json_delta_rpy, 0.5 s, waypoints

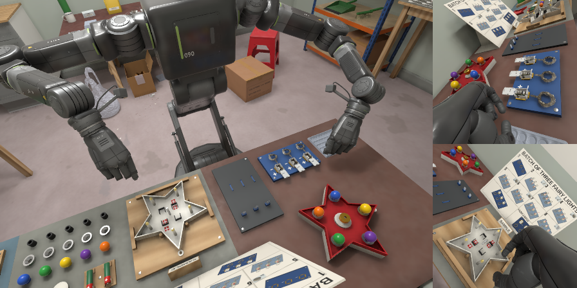R 397 -328 952, 0 0 -100, 94 34 0, 17, tips 15 24 124, 15 69 125, 7 43 74, -10 40 66, -21 39 60. L 477 293 814, -10 -17 -98, -62 78 -7, 5, tips 17 -33 106, 18 -61 108, 7 -44 74, -10 -40 66, -22 -39 59. Base. Camera 817 -205 1420, -65 20 -74, 37 93 -8

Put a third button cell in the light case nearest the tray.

{"right": {"position": {"x": 0.2, "y": 0.2, "z": 0.0}, "thumb": {"thumb_x": 0.3, "thumb_y": 0.4, "thumb_z": 0.0}, "index": {"index_x": 0.0, "index_y": -0.1, "index_z": 0.0}, "middle": {"middle_x": 0.0, "middle_y": 0.1, "middle_z": 0.2}, "ring": {"ring_x": 0.0, "ring_y": 0.0, "ring_z": 0.1}, "little": {"little_x": 0.2, "little_y": 0.0, "little_z": 0.0}}, "left": {"position": {"x": 3.4, "y": 97.0, "z": -11.2}, "rotation": {"roll": 8.0, "pitch": -5.2, "yaw": -33.1}, "thumb": {"thumb_x": 0.1, "thumb_y": -0.3, "thumb_z": 0.1}, "index": {"index_x": -0.1, "index_y": -0.1, "index_z": 0.0}, "middle": {"middle_x": 0.0, "middle_y": 0.0, "middle_z": 0.1}, "ring": {"ring_x": 0.0, "ring_y": 0.0, "ring_z": -0.6}, "little": {"little_x": 0.2, "little_y": 0.1, "little_z": 0.0}}, "base": {"forward": 0.1, "left": -0.1, "turn_left": 0.0}}
